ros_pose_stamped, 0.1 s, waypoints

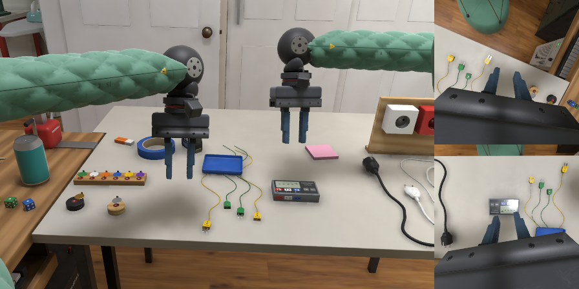R 603 -311 147, -28 16 -95, 38 92 5, 30. L 628 -18 132, -27 20 -94, 43 90 6, 30. Camera 68 264 516, 74 -49 -46, -55 -84 2
right_pose: {position: {x: 0.6031, y: -0.3107, z: 0.1467}, orientation: {x: -0.188, y: -0.968, z: -0.055, w: 0.155}}
right_gripper: {position: 0.0305}
left_pose: {position: {x: 0.6280, y: -0.0183, z: 0.1324}, orientation: {x: -0.215, y: -0.962, z: -0.068, w: 0.156}}
left_gripper: {position: 0.0301}

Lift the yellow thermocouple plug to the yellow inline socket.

right_pose: {position: {x: 0.5609, y: -0.2656, z: 0.1017}, orientation: {x: -0.301, y: -0.915, z: -0.091, w: 0.251}}
left_pose: {position: {x: 0.6006, y: -0.0604, z: 0.0624}, orientation: {x: -0.338, y: -0.903, z: -0.103, w: 0.245}}
